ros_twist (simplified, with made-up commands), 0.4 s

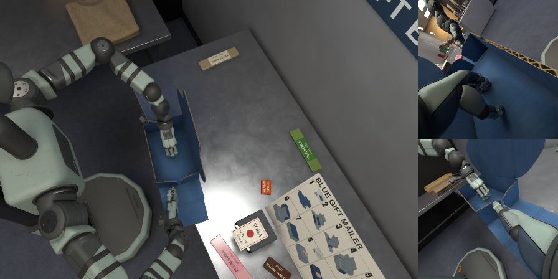R 314 -205 875, -56 72 -40, 83 47 -31, 25, tips 46 87 63, 22 120 81, 4 129 86, -15 122 81. L 445 3 815, 4 -1 -100, 18 98 0, 48, tips 13 -8 104, 18 -70 105, 3 -68 105, -10 -70 102. Base. Camera 338 -502 2097, 20 33 -92, 90 -43 4

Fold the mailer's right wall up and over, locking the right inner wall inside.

right_twist: {linear: {x: -0.046, y: 0.000, z: 0.001}, angular: {x: 0.00, y: 0.00, z: 0.00}}
right_gripper: {position: 0.025}
right_thumb: {thumb_x: 0.000, thumb_y: 0.000, thumb_z: 0.000}
right_index: {index_x: 0.000, index_y: 0.000, index_z: 0.000}
right_middle: {middle_x: 0.000, middle_y: 0.000, middle_z: 0.000}
right_ring: {ring_x: 0.000, ring_y: 0.000, ring_z: 0.000}
left_twist: {linear: {x: 0.000, y: 0.000, z: 0.000}, angular: {x: 0.00, y: 0.00, z: 0.00}}
left_gripper: {position: 0.047}
left_thumb: {thumb_x: 0.000, thumb_y: 0.007, thumb_z: 0.002}
left_index: {index_x: 0.000, index_y: -0.003, index_z: -0.001}
left_middle: {middle_x: 0.000, middle_y: 0.000, middle_z: 0.000}
left_ring: {ring_x: 0.000, ring_y: 0.000, ring_z: 0.000}
cmd_vel: {linear: {x: 0.000, y: 0.000}, angular: {z: 0.000}}
